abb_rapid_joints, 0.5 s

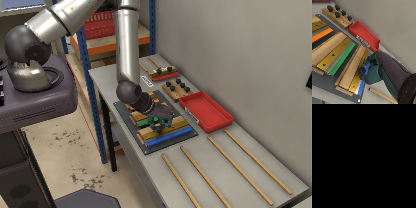R joints -11 66 -40 129 142 60 -141, 405 -116 906, 0 0 -100, 100 0 0, 10, tips 12 29 124, 18 63 125, 7 45 69, -10 42 62, -21 41 56. Torso joints 837. Base. Camera 76 -731 1552, 36 71 -61, 89 -46 0
MoveAbsJ [-10.9,66.2,-39.7,129.4,142.3,60.5,-140.9], vmax, fine, tool0;
g_MoveTo 10.0;
Set_thumb [11.8,29.0,124.5];
Set_index [18.1,63.2,125.5];
Set_middle [6.5,44.9,69.3];
Set_ring [-9.8,41.7,61.7];
Set_little [-21.2,41.0,55.7];
Set_torso [836.9];
Set_base [0.0,0.0,0.0];

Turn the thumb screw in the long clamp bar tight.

MoveAbsJ [-11.0,66.1,-39.7,129.4,142.3,60.4,-140.8], vmax, fine, tool0;
g_MoveTo 17.9;
Set_thumb [14.5,23.5,124.7];
Set_index [14.7,68.7,125.5];
Set_middle [6.5,44.8,68.5];
Set_little [-20.8,41.1,55.8];
